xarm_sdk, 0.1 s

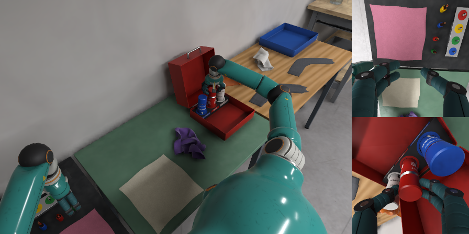R 567 -497 143, 23 -26 -94, 73 69 -1, 35, tips 0 -28 145, 12 24 146, -12 24 146. L 449 335 238, -1 -1 -100, 100 0 -1, 39, tips 0 29 146, 12 -28 147, -12 -28 147. Base. Camera -43 319 948, 53 -48 -70, -69 -73 -2
right.set_servo_cartesian([567.0, -497.0, 142.8, -179.5, 20.1, 133.6])
right.set_gripper_position(233)
right.move_thumb(0.0, -27.5, 144.9)
right.move_index(11.5, 24.4, 146.2)
right.move_middle(-11.5, 23.9, 146.2)
left.set_servo_cartesian([449.3, 335.4, 238.2, -179.7, 0.3, 89.7])
left.set_gripper_position(266)
left.move_thumb(0.0, 28.7, 145.7)
left.move_index(11.5, -27.9, 146.6)
left.move_middle(-11.5, -27.9, 146.6)
base.move(0.0, 0.0, 0.0)

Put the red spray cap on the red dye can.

right.set_servo_cartesian([566.0, -496.7, 134.8, -179.5, 20.1, 133.6])
right.set_gripper_position(132)
right.move_thumb(0.0, -5.9, 137.3)
right.move_index(11.5, 6.7, 140.4)
right.move_middle(-11.5, 5.5, 140.3)
left.set_servo_cartesian([449.1, 335.3, 238.5, -179.7, 0.3, 89.7])
left.set_gripper_position(268)
left.move_thumb(0.0, 29.0, 145.8)
left.move_index(11.5, -28.2, 146.7)
left.move_middle(-11.5, -28.2, 146.7)
